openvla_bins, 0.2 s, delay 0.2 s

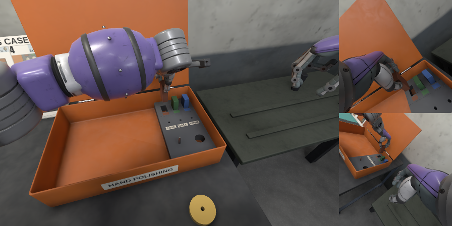R 329 -64 368, 0 72 69, -65 -53 55, 31, tips 15 24 125, 23 70 126, 6 69 125, -10 40 66. L -18 -98 532, -7 56 83, 22 82 -53, 30, tips 16 -23 124, 25 -68 125, 7 -68 125, -10 -43 56. Base. Head -12 44. Camera 452, 0 -72 -69

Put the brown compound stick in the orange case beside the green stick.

128 128 128 128 128 128 82 128 128 128 128 128 128 128 128 128 128 128 128 128 137 138 128 127 129 42 128 128 128 128 128 128 128 128 128 128 128 128 128 128 128 128 128
